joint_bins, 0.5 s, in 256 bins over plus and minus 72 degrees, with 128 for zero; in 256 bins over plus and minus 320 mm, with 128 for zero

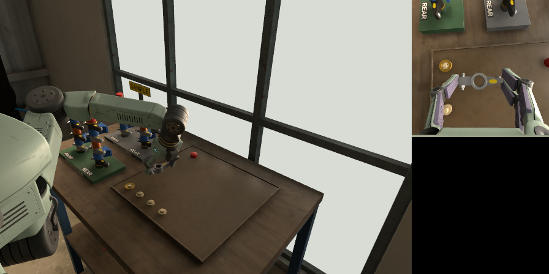R joints -41 114 86 115 84 103 -137, 677 -47 902, 20 41 -89, 90 -43 0, 85. Torso joints 581. Base. Camera 0 -486 1443, 82 32 -47, 37 -93 2

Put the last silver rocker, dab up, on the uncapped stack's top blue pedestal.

100 128 102 116 132 124 204 161 128 128 128 128
